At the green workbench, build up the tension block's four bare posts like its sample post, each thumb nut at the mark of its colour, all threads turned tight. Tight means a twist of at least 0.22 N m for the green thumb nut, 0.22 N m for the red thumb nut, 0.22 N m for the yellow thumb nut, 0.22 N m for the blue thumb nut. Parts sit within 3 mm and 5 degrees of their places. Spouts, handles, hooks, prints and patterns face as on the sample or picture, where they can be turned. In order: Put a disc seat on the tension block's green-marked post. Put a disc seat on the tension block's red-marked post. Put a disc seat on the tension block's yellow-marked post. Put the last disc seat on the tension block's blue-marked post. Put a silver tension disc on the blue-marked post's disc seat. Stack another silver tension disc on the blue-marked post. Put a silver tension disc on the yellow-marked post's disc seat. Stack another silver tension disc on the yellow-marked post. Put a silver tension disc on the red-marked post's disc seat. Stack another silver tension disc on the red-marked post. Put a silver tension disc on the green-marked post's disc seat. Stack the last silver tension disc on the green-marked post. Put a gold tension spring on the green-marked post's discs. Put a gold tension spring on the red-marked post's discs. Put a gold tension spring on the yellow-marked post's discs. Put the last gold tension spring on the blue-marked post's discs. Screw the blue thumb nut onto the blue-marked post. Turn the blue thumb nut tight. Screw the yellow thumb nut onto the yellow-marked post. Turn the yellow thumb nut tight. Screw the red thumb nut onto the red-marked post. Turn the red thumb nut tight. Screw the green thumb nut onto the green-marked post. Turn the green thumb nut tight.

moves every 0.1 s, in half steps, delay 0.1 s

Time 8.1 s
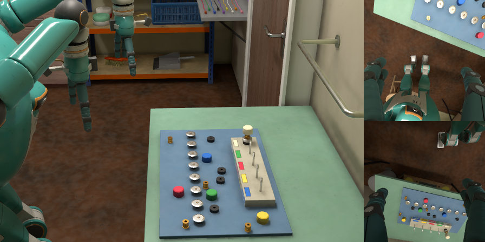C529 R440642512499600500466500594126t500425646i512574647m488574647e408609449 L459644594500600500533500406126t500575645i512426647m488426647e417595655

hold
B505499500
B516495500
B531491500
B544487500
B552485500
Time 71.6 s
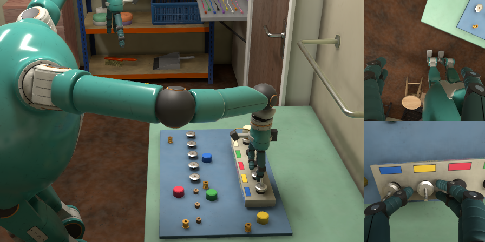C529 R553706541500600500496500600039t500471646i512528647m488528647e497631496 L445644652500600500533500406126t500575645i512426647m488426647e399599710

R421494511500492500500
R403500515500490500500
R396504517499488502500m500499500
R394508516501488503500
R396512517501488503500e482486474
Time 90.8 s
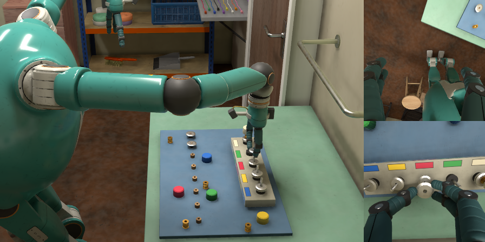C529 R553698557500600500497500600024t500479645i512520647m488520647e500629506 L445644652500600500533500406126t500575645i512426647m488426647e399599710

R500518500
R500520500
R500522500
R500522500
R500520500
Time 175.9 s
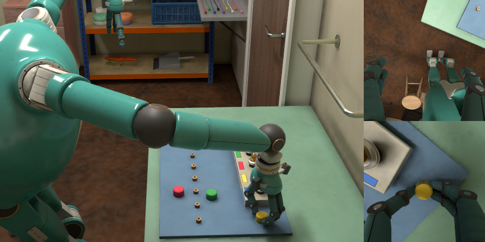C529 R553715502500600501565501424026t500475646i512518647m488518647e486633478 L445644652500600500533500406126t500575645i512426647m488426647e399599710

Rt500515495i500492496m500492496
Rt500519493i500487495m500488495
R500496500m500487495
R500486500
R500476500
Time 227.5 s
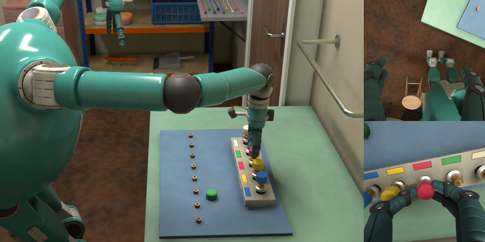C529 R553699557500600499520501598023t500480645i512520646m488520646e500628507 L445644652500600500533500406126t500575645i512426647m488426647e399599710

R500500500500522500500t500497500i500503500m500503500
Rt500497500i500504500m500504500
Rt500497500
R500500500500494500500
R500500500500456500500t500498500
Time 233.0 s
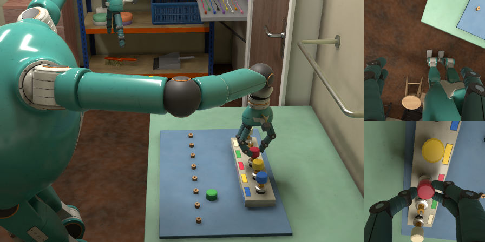C529 R554699557501600501401501485022t500481644i512520645m488520646e500630506 L445644652500600500533500406126t500575645i512426647m488426647e399599710

R499498497500522500500
hold
hold
R499500497500538500500
R499500497500578500500
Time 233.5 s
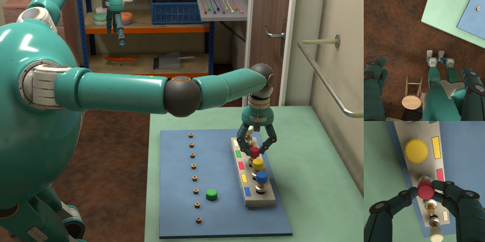C529 R554699557501600501401501512022t500481644i512520645m488520646e500629506 L445644652500600500533500406126t500575645i512426647m488426647e399599710

R497500497500592500500e500490500
R496500499500592500500
R496498499499592502500
R498500499500586500500
R499500502500556500500
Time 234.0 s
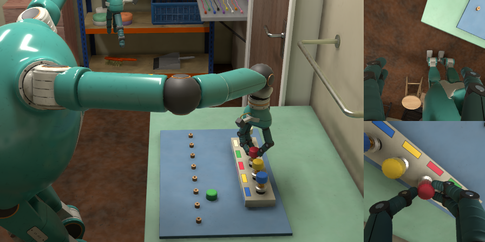C529 R554699556500600500438500579022t500481644i512519645m488520646e500628506 L445644652500600500533500406126t500575645i512426647m488426647e399599710

R499500502500522500500
hold
hold
Rt500523489i500483494m500480493
Rt500508497i500494498m500493498
Rt500499500i500501500m500501500
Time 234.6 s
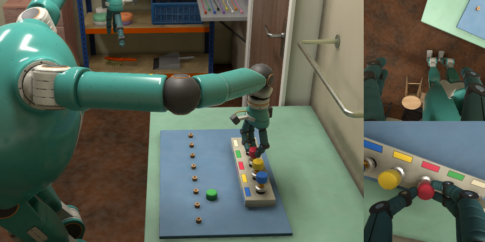C529 R553699556500600500459500591022t500481644i512519645m488520646e500628506 L445644652500600500533500406126t500575645i512426647m488426647e399599710

R502500501t500498500i500502500m500502500
Rt500498500i500503500m500503500
Rt500498500i500503500m500503500
R500500500
hold
R500500500500492500500t500498500i500502500m500501500
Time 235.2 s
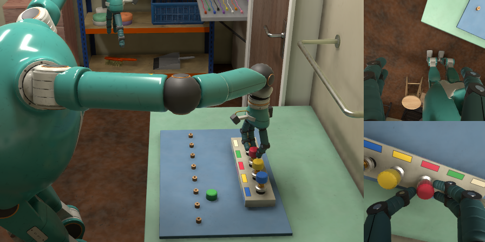C529 R554699557500600500460500592030t500477645i512523646m488524646e500628506 L445644652500600500533500406126t500575645i512426647m488426647e399599710

R500498500500458500500t500497500m500501500
R500498500500420500500t500497501i500502501
R500498500500402500500
R502498501500400500500m500501500
R502498501500400500500
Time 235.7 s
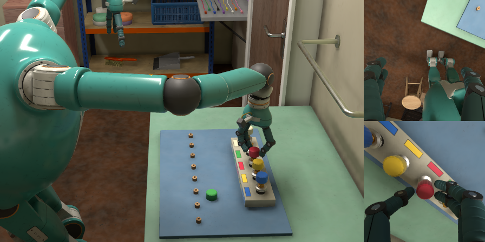C529 R553698557500600500421500561035t500473645i512526646m488525646e500629506 L445644652500600500533500406126t500575645i512426647m488426647e399599710

R499498502500400500500
R499498502500398500500
R499498502500398500500e500496500
R500498500500398500500
R500498500501398498500
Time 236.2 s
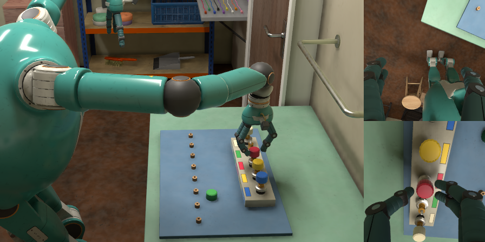C529 R554698557500600500404500471036t500473646i512526647m488526646e500629506 L445644652500600500533500406126t500575645i512426647m488426647e399599710

R499498502501398498500
R499498502500398500500
R499498502500398500500
R498500499500406500500
R498500499500442500500
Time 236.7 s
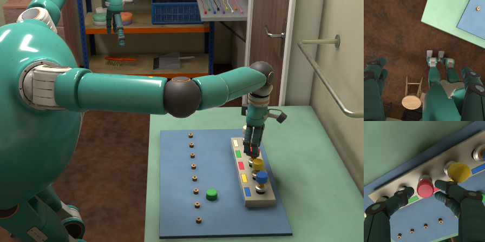C529 R553697558500600501469501405036t500473646i512526647m488526646e500630506 L445644652500600500533500406126t500575645i512426647m488426647e399599710

R500498500500480500500
hold
R500500500
R500500500
R500490500
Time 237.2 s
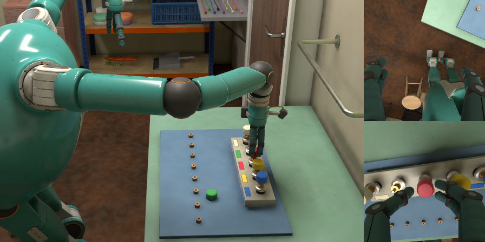C529 R553697557500600501495501400036t500473646i512526647m488526646e500630505 L445644652500600500533500406126t500575645i512426647m488426647e399599710

R498480499500498500500
R492474493500492500500
R484474486500484500500
R468484471500476500500
R454498457500468500500
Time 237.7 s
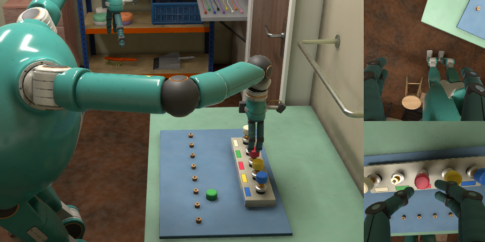C529 R551692555500600501503501400036t500473646i512526647m488526646e499628503 L445644652500600500533500406126t500575645i512426647m488426647e399599710

R445512447500464500500e468486431
R441522446499464502500
R441528446499464502500
R441536446499464502500
R443536447500464500500
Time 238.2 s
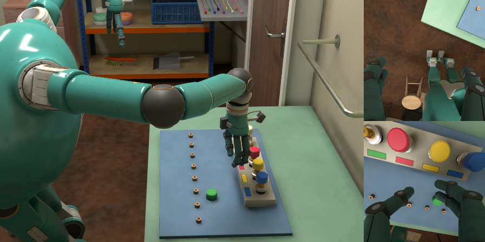C529 R535697541500600501536501407036t500473646i512526647m488526646e491625485 L445644652500600500533500406126t500575645i512426647m488426647e399599710

R442538449500464500500
R448538455500464500500
R457536461499466502500
R470532472501472503500
R483522483502480501500
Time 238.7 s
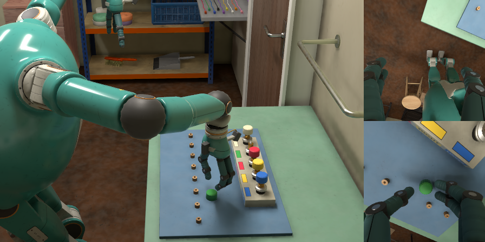C529 R521707529499600501565501424036t500473646i512526647m488526646e481624472 L445644652500600500533500406126t500575645i512426647m488426647e399599710

R492512493500488500500
hold
hold
hold
R500508500
R502518501
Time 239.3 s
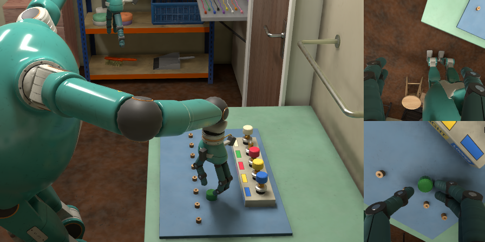C529 R520709527499600501570501429036t500473646i512526647m488526646e479625470 L445644652500600500533500406126t500575645i512426647m488426647e399599710

R502524501
R499522502t500503500i500497500m500497500
R500518500t500505499i500497499
R500512500t500502500i500498500
R500506500t500505498i500496499m500497499
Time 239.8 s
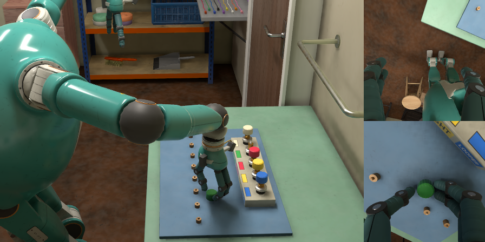C529 R520714527499600501570501429032t500475645i512524647m488524646e480627471 L445644652500600500533500406126t500575645i512426647m488426647e399599710

Rt500499500i500499500m500499500
hold
Rt500503501i500496501m500497501
R500500500m500496501
Ri500495500m500496500
Rt500503499i500497499m500498499
Rt500509496i500493497m500493497
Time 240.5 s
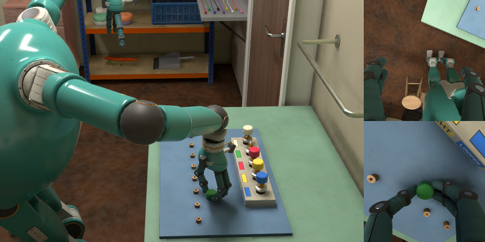C529 R520715527499600501570501429025t500478646i512520647m488521647e480627471 L445644652500600500533500406126t500575645i512426647m488426647e399599710

Rt500516494i500488496m500489496
R500496500t500517493i500487495m500487496
R500486500
R503476503500496500500t500516494i500486496m500487496
R508470512500490500500
